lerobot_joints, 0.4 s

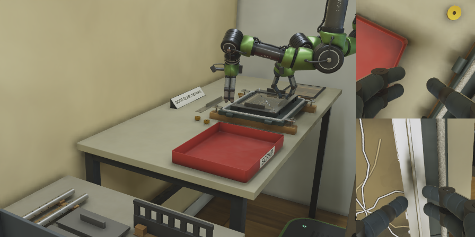R joints -53 -17 113 -28 -76 -124, 288 -5 107, -11 0 -99, -99 1 11, 17, tips 0 -18 145, 12 16 147, -12 16 147. L joints 16 -5 108 34 -99 99, 428 274 138, -4 10 -99, 32 -94 -11, 25, tips 0 22 145, 12 -21 146, -12 -21 147. Torso joints 815. Base. Camera -195 1729 578, 48 -81 -32, -86 -51 2
{"right_j1.pos": -53.4, "right_j2.pos": -17.2, "right_j3.pos": 113.3, "right_j4.pos": -27.6, "right_j5.pos": -76.3, "right_j6.pos": -124.4, "right_grip.pos": 13, "right_thumb_x.pos": 0.0, "right_thumb_y.pos": -17.5, "right_thumb_z.pos": 145.1, "right_index_x.pos": 11.5, "right_index_y.pos": 16.1, "right_index_z.pos": 146.7, "right_middle_x.pos": -11.5, "right_middle_y.pos": 16.1, "right_middle_z.pos": 146.7, "left_j1.pos": 16.2, "left_j2.pos": -5.2, "left_j3.pos": 107.7, "left_j4.pos": 34.2, "left_j5.pos": -98.9, "left_j6.pos": 99.4, "left_grip.pos": 20, "left_thumb_x.pos": 0.0, "left_thumb_y.pos": 21.6, "left_thumb_z.pos": 145.4, "left_index_x.pos": 11.5, "left_index_y.pos": -20.6, "left_index_z.pos": 146.3, "left_middle_x.pos": -11.5, "left_middle_y.pos": -20.8, "left_middle_z.pos": 146.6, "t1.pos": 815.2, "forward.pos": 0.0, "left.pos": 0.0, "turn_left.pos": 0.0}

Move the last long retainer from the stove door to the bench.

{"right_j1.pos": -53.9, "right_j2.pos": -17.4, "right_j3.pos": 111.4, "right_j4.pos": -27.8, "right_j5.pos": -74.7, "right_j6.pos": -123.0, "right_grip.pos": 5, "right_thumb_x.pos": 0.0, "right_thumb_y.pos": -12.4, "right_thumb_z.pos": 145.2, "right_index_x.pos": 11.5, "right_index_y.pos": 9.8, "right_index_z.pos": 146.8, "right_middle_x.pos": -11.5, "right_middle_y.pos": 9.3, "right_middle_z.pos": 146.8, "left_j1.pos": 16.2, "left_j2.pos": -5.2, "left_j3.pos": 107.8, "left_j4.pos": 34.2, "left_j5.pos": -98.9, "left_j6.pos": 99.3, "left_grip.pos": 20, "left_thumb_x.pos": 0.0, "left_thumb_y.pos": 21.5, "left_thumb_z.pos": 145.4, "left_index_x.pos": 11.5, "left_index_y.pos": -21.0, "left_index_z.pos": 146.4, "left_middle_x.pos": -11.5, "left_middle_y.pos": -20.5, "left_middle_z.pos": 146.9, "t1.pos": 815.2, "forward.pos": 0.2, "left.pos": -0.1, "turn_left.pos": 0.0}
